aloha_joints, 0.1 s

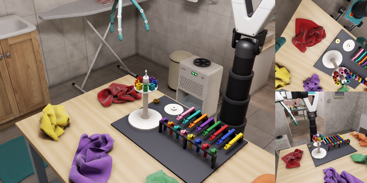R joints 76 75 -59 120 101 -100 -46, 466 -362 337, 3 16 -99, -3 99 15, 175, tips 0 -96 200, 83 48 200, -83 48 200. Torso joints 487. Base. Camera 1308 514 803, -61 -58 -54, -69 72 0
[1.334, 1.316, -1.025, 2.094, 1.764, -1.743, -0.800, 1.00, 0.000, -0.096, 0.200, 0.083, 0.048, 0.200, -0.083, 0.048, 0.200, 0.487, 0.000, 0.000, 0.000]

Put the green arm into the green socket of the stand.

[1.358, 1.122, -1.018, 2.075, 1.771, -1.740, -0.643, 1.00, 0.000, -0.096, 0.200, 0.083, 0.048, 0.200, -0.083, 0.048, 0.200, 0.487, 0.000, 0.000, 0.000]
